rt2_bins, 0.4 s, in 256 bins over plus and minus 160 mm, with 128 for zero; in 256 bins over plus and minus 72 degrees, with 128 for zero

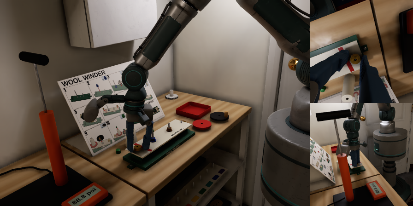R 466 404 63, 7 10 -99, 54 83 12, 34. Base. Camera -129 870 517, 66 -65 -37, -71 -70 -6

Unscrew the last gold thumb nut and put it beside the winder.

0 132 119 128 128 129 42 159 128 128 128
